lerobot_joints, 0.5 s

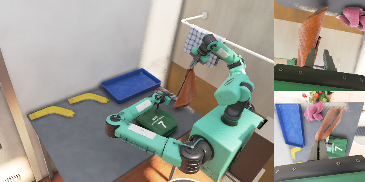R joints 112 52 -63 116 -74 114 -30, 465 -250 404, 33 2 -95, -94 -14 -33, 3. L joints 85 21 -96 103 -44 14 -55, 508 -188 156, -6 -96 -26, 100 -6 0, 22. Torso joints 536. Base. Camera -153 866 1100, 55 -57 -61, -67 -74 9
{"right_j1.pos": 112.3, "right_j2.pos": 52.0, "right_j3.pos": -63.4, "right_j4.pos": 115.7, "right_j5.pos": -74.1, "right_j6.pos": 113.7, "right_j7.pos": -30.2, "right_grip.pos": 3, "left_j1.pos": 84.8, "left_j2.pos": 20.9, "left_j3.pos": -96.4, "left_j4.pos": 102.6, "left_j5.pos": -44.0, "left_j6.pos": 13.7, "left_j7.pos": -55.0, "left_grip.pos": 20, "t1.pos": 536.2, "forward.pos": 0.0, "left.pos": 0.0, "turn_left.pos": 0.0}

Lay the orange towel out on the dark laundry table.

{"right_j1.pos": 112.3, "right_j2.pos": 52.0, "right_j3.pos": -63.4, "right_j4.pos": 115.7, "right_j5.pos": -74.2, "right_j6.pos": 113.7, "right_j7.pos": -30.2, "right_grip.pos": 0, "left_j1.pos": 84.2, "left_j2.pos": 17.4, "left_j3.pos": -96.6, "left_j4.pos": 99.9, "left_j5.pos": -44.4, "left_j6.pos": 13.3, "left_j7.pos": -54.8, "left_grip.pos": 20, "t1.pos": 536.2, "forward.pos": 0.2, "left.pos": -0.2, "turn_left.pos": 0.0}
